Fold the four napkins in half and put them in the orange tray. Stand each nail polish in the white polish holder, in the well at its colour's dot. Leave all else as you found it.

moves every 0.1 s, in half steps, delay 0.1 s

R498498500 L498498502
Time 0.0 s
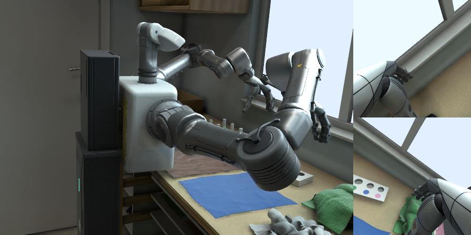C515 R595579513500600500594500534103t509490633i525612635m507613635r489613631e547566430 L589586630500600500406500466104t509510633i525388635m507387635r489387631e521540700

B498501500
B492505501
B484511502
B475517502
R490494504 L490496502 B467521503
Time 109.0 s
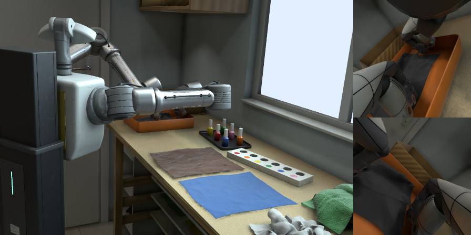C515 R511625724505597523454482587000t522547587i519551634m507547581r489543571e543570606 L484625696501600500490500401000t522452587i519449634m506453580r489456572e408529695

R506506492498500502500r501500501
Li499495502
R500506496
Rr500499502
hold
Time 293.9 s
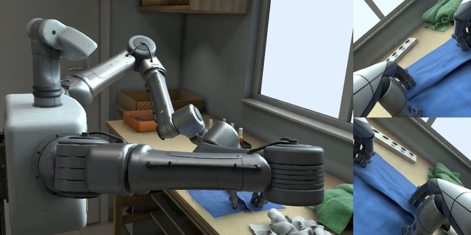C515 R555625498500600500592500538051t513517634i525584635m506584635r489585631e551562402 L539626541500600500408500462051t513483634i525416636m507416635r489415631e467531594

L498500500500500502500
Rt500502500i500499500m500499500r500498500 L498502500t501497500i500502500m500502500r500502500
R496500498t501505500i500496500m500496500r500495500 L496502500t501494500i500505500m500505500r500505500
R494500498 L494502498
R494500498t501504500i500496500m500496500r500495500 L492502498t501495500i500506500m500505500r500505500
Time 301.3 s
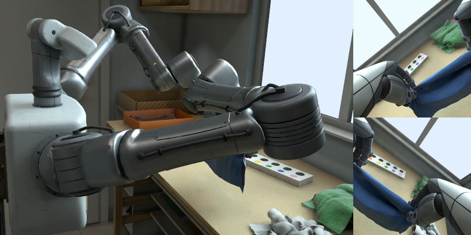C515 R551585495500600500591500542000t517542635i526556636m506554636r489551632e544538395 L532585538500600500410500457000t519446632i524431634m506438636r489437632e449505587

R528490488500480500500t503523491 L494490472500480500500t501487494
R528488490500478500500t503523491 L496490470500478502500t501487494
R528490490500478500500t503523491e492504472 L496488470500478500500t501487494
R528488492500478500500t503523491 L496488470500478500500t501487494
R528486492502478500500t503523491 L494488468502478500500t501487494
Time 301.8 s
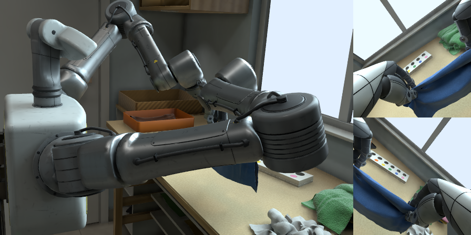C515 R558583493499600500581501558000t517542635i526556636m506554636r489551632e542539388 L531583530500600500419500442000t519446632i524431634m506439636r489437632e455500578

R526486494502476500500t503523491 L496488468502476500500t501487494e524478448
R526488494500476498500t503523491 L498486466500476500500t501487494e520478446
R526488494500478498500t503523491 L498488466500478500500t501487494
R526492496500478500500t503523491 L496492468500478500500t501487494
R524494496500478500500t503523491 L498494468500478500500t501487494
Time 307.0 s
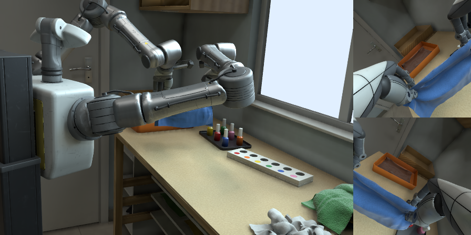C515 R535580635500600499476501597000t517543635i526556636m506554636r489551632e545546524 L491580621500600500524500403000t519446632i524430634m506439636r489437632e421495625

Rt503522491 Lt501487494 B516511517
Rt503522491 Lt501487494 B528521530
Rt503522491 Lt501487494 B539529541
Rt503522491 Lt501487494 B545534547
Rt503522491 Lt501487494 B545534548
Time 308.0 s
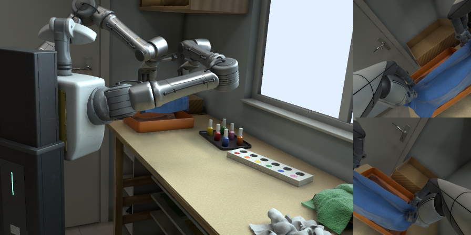C515 R512580699500600499456500590000t517543635i526556636m506554636r489551632e545546592 L472580675500600500544500410000t519446632i524430634m506439636r489437632e402495665

Rt503522491 Lt501487494
Rt503522491 Lt501487494
Rt503522491 Lt501487494
Rt503522491 Lt501487494
Rt503522491 Lt501487494
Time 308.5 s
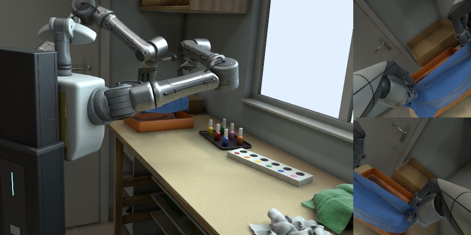C515 R512580698500600500456500590000t517543635i526556636m506554636r489551632e545546592 L472580674499600500544500410000t519446632i524430634m506439635r489437632e402495665

Rt502522491 Lt501487494
Rt503522491 Lt501487494
Rt503522491 Lt501487494
Rt503522491 Lt501487494
Rt503522491 Lt501487494
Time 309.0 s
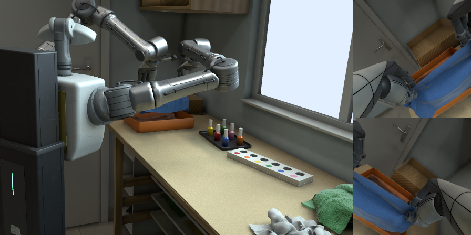C515 R512580698500600500456500590000t517543635i526556636m506554636r489551632e545546592 L472580674499600500544500410000t519446632i524430634m506439635r489437632e402495665

Rt503522491 Lt501487494
Rt503522491 Lt501487494
Rt503522491 Lt501487494
Rt503522491 Lt501487494
Rt503522491 Lt501487494
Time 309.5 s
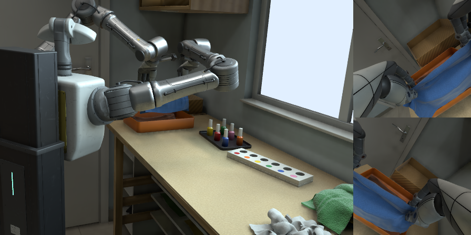C515 R512580698500600500456500590000t517543635i526556636m506554636r489551632e545546592 L472580674499600500544500410000t519446632i524430634m506439635r489437632e402495665

Rt503522491 Lt501487494
R498502498t503522491 L498504498t501487494
R498506500t503522491 L498510500t501487494
R498514500t503522491 L498516500t501487494
R496518500t503522491 L498520500t501487494
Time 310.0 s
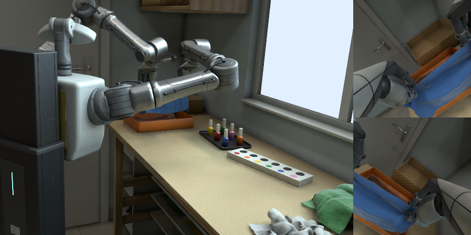C515 R512581698500600500456500590000t517543635i526556636m506554636r489551632e545547592 L472581674499600500544500410000t519446632i524430634m506439635r489437632e403496665

R496522500t502522491 L496526500t501487494
R496524502t503522491 L496528502500500498500t501487494
R496526502t503522491 L496528502t501487494
R496528502t503522491 L496530502t501487494
R496528502t502522491 L496530502t501487494
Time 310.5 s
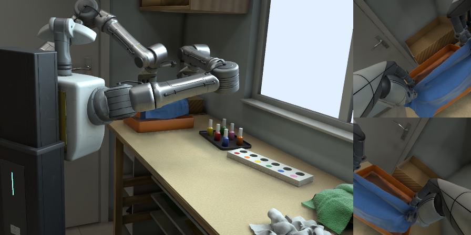C515 R512587698500600500456500590000t517543635i526556636m506554636r489551632e545549592 L472588675500600500544500410000t519446632i524430634m506439635r489437632e405498667

R496528502t502522491 L496530502t501487494
R496528504t503522491 L496530502t501487494
R494528504t503522491 L494532504t501487494
R492526506t503522491 L494530506t501487494
R492526508t502522491 L494526506t501487494
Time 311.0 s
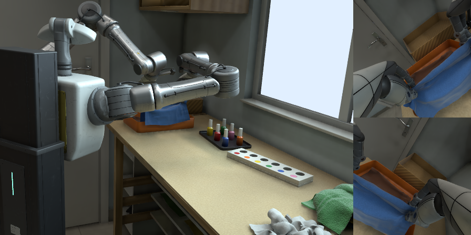C515 R512595699500600500456500590000t517543635i526556636m506554636r489551632e546553593 L472597676500600500544500410000t519446632i524430634m506439635r489437632e408503670

R492522510498500498500t502522491 L492522508498498498500t501487494
R490518514t502522491 L488520514t501487494
R486516522498500496500t503522491e490504532 L486516522496500498500t501487494
R484516526496500498500t502522491e488502534 L484514526496500498500t501487494
R484512526496500498500t502522491 L484512528496500498500t501487494
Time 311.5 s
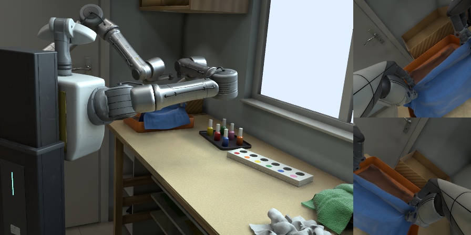C515 R510601703501600498456502590000t517543635i526556636m506554636r489551632e545555597 L470602679501600498545498411000t519446632i524430634m506439635r489437632e407505673

R484512526496500498500t502522491 L484510526496500498500t501487494
R484508526496500496500t502522491 L484510524496500496500t501487494
R484508526t502522491 L484508526496500496500t501487494
R484508524498500496500t502522491 L482508528496500498500t501487494e484506520
R484512524496500498500t502522491 L484508526496500498500t501487494
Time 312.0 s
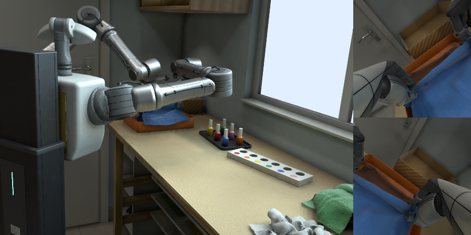C515 R506604710503600494456506589000t517543635i526556636m506554636r489551632e541556608 L467606687503600494544493411000t519446632i524430634m506439635r489437632e402506680

R484512524496500498500t502522491 L484510524t501487494
R486512524496500498500t502522491 L484512524496500498500t501487494
R486512524t502522491 L484512526496500498500t501487494
R486514524498500498500t502522491 L484512526496500498500t501487494
R486512520t502522491 L486510520t501487494
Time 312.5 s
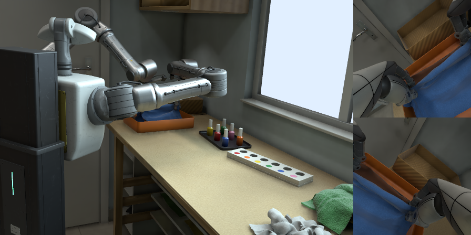C515 R503608717504599491456510589000t517543635i526556636m506554636r489551632e537558616 L463609693504599491544490411000t519446632i524430634m506439635r489437632e397508685

R488510516498502498500t502522491 L488508516498500498500t501487494
R492506510t502522491 L492506512t501487494
R494504508500500498500t502522491 L494504508t501487494
R496502504t502522491 L496502504t501487494
Rt502522491 Lt501487494
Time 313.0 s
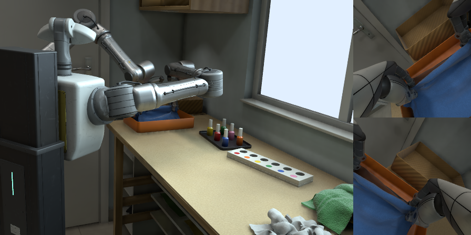C515 R501611720505599489456512589000t517543635i526556636m506554636r489551632e535559619 L462611697505599489544488411000t519446632i524430634m506439635r489437632e395510688

Rt502522491 L496498500t501487494
Rt502522491 Lt501487494
Rt502522491 Lt501487494
R498498500498500500500t502522491 Lt501487494
Rt502522491 Lt501487494
R496498500t502522491 L496500500t501487494
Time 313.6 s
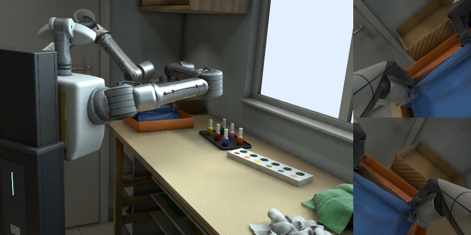C515 R501611720505599489456512589000t517543635i526556636m506554636r489551632e535559620 L461611697505599489544488411000t519446632i524430634m506439635r489437632e395510688

R494500504t502522491 L496502504t501487494
R494504508t502522491 L494504508t501487494
R492510512t502522491 L492506514500502500500t501487494
R492514514t502522491 L488510518t501487494
R490514514502502500500t502522491 L488512518t501487494
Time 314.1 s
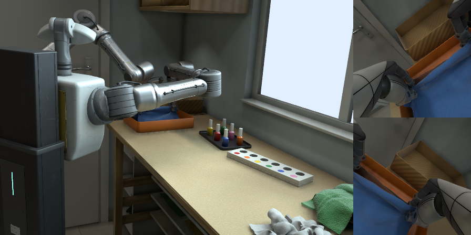C515 R500612722505599489456513589000t517543635i526556636m506554636r489551632e533560622 L460613699505599489543488411000t519446632i524430634m506439635r489437632e394511689

R492514514t502522491 L490514516t501487494
R494514510502502500500t502522491 L492512514502502500500t501487494
R496512508t502522491 L494510512t501487494
R496508504502500500500t502522491 L494506508t501487494
R496504502502500500500t502522491 L496504504502500500500t501487494
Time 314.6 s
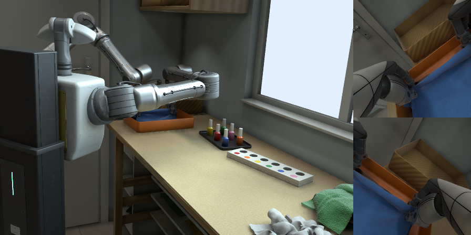C515 R499616726505599490457512590000t517543635i526556636m506554636r489551632e532563624 L459616704505599490542489410000t519446632i524430634m506439635r489437632e393513692

Rt502522491 Lt501487494
Rt502522491 Lt501487494
Rt502522491 Lt501487494
Rt502522491 Lt501487494
Rt502522491 Lt501487494
Rt502522491 Lt501487494
Rt502522491 Lt501487494
Rt502522491 Lt501487494
Rt502522491 Lt501487494
Rt502522491 Lt501487494
Rt502522491 Lt501487494
Rt502522491m500493496 Lt501487494m500507497
Rt501514495i497493497m500499498r500506500 Lt499496497i500503500m500502498r500497500
Rt499498498i499506499m500510499r500516501 Lt497513501i500500501m501494499r500493500
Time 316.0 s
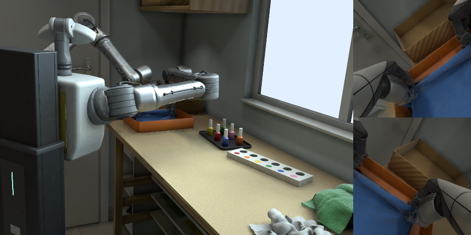C515 R499617726505599490457511590000t517543635i526557636m506555636r489552632e532563624 L459617704505599491542490410000t519446632i524430634m506439635r489437632e394513691

Rt498487499i500516500m500513498r500519500 Lt496524502i500497501m501489500r500490500
Rt497484500i500519500m500516500r500513500 Lt496526502i500496501m501488500
Ri500512500m500511501r500509499 Lt497516501i500497501m500493501
Rt499495500i499503499
Rt500499500 Lt500501500
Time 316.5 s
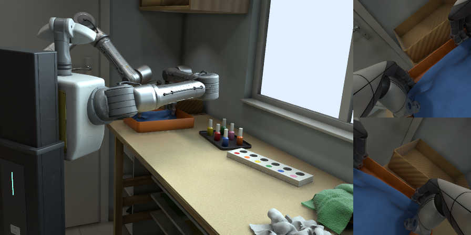C515 R499617726505599490457511590028t515529634i525574636m506572635r489571631e532563624 L459617704505599491542490410028t515471634i525427636m507427635r489427632e394513691

hold
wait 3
R494496504 L496494502
R492492508 L494488506
R490486512 L490482510
R490480512 L490478512
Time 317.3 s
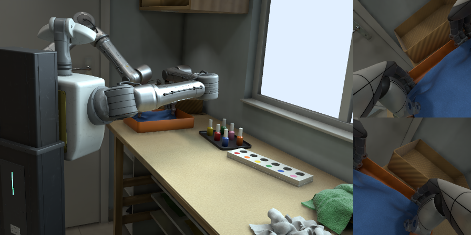C515 R498616727505599490457511590028t515528634i525573635m506573636r489573631e531562625 L458615705505599491542490410028t515472634i525427636m506427636r489427632e392512692

R490474510e486484514 L490474514
R494468508 L492470512
R496462506 L494466508
R496462504 L494466506e490486492
R496462500 L496466502
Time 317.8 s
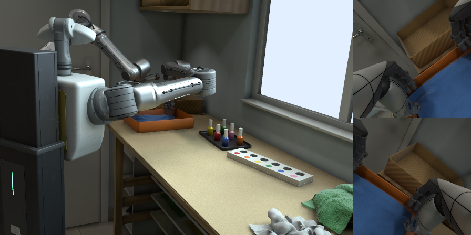C515 R497610730505599490457511590028t515528634i525573635m506573636r489573631e529559627 L456609708505599491542489410028t515472634i525427636m506427636r489427632e388510692

R498462498 L498466500
R500462496 L500466496
R500464496 L500466496
R500464494 L500464494
R502464492 L502464492
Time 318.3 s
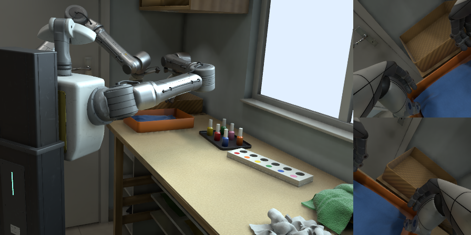C515 R497600730505599490457511590028t515528634i525573635m506573636r489573631e528554627 L456600708505599491543490410028t515472634i525427636m506427636r489427632e385505689

R504464488 L504464488
R504464488 L504464486
R502468488 L504468486
R502474488 L504474488
R502482490 L504480490
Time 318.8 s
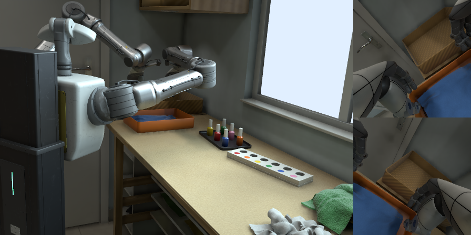C515 R498592727505599490457511590028t515528634i525573635m506573636r489573631e529550625 L458591705505599491542490410028t515472634i525427636m506427636r489427632e384501686

R502486494 L502484492
R500490496
hold
hold
hold
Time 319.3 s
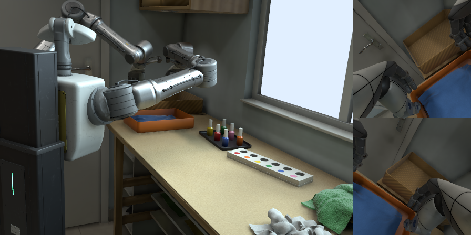C515 R499589726505599490457511590028t515528634i525573635m506573636r489573631e529549625 L458589704505599491542490410028t515472634i525427636m506427636r489427632e384501685

L498498498 B500499498
B498496492
B496491482
B493487471
B491482462
B489478453
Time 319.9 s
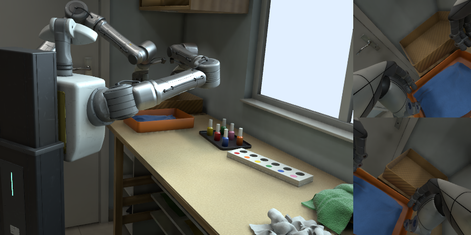C515 R510589716505599490463511592028t515529634i525573635m506573636r489573631e535549609 L468589697504599490537489408028t515472634i525427636m506427636r489427632e396501681

R500498496 B487474445
B485471437
B483468430
B482465425
B480463421
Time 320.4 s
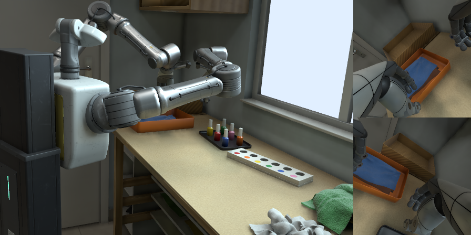C515 R546589673502599489484511598028t515529634i525573635m506573636r489573631e548549561 L501589663502599490516489402028t515472634i525427636m506427636r489427632e428501662

B479462417
B478461415
B479461414
B479461415
B479461415
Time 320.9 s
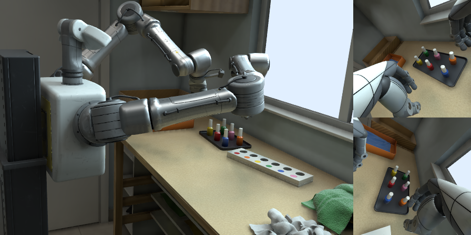C515 R576589611499599489510511599028t515529634i525573635m506573636r489573631e549549509 L530589613499599490490490401028t515472634i525427636m506427636r489427632e457500636

B480462419
B481464423
B482467428
B484470434
B486473441
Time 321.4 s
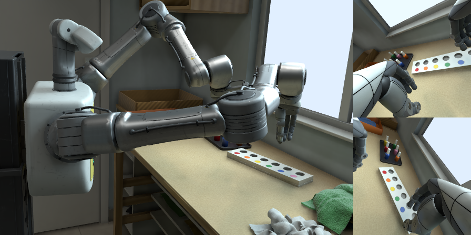C515 R589589539496599490538511592028t515529634i525573635m506573636r489573631e534549449 L546589554496599491462490408028t515472634i525427636m506427636r489427632e481501596

B488476449
B490480457
B492485467
B495489477
B497494487
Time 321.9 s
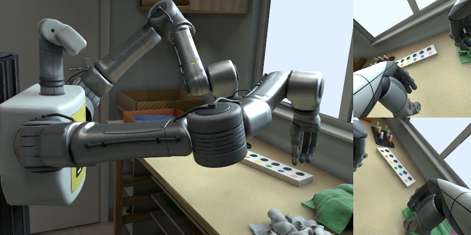C515 R587589494494599491553510584028t515529634i525573635m506573636r489573631e517549415 L546589517495599492447490416028t515472634i525427636m506427636r489427632e491501570

hold
hold
hold
hold
hold
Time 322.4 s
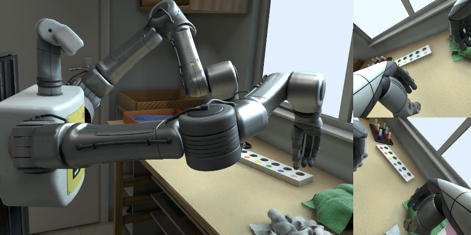C515 R586589490494599491555511583028t515529634i525573635m506573636r489573631e514549411 L546589513494599491445489417028t515472634i525427636m506427636r489427632e491501566

R496500496500504500500t500498500i500502500m500502500r500502500 L500500504500504500500t500501501i500498500m500498500r500498500
R494502492500508500500 L502502508500510500500t500502501
R490502484500512500500t499495500i500505500m500505500r500505500 L506504512500518500500t499505500i500495500m500495500r500495500
R488502480500516498500t500498500i500502500m500502500r500501500 L508504512500524498500t500501500i500499500m500499500r500499500
R486504476502520498500t499496500i500504500m500504500r500504500 L510504514500528498500t500503500i500497500m500497500r500496500
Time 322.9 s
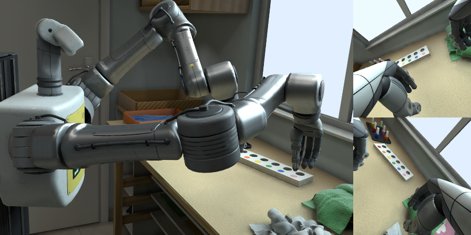C515 R585590487494599491559511580032t515526634i525575635m506575636r489576631e513549409 L547590514494599492439490421033t515474635i525425636m507425636r489425632e492501569

R484506474502522498500t500499500i500501500m500501500r500501500 L512506514502530498500t500501500i500499500m500499500r500499500
R482506474502522500500t499495500i500504500m500504500r500505500 L514506512502530498500t499504500i500496500m500496500r500496500
R480506476502522500500t500498500i500501500m500501500r500501500 L516506510500530498500t500501500i500500499m500500499r500500499
R478506478500522500500t499496500i500504500m500504500r500504500 L516506510500532498500t500503500i500497500m500497500r500497500
R478506478500522498500t499494500i500506500m500506500r500506500 L518508510500532498500t499505500i500494500m500495500r500494500
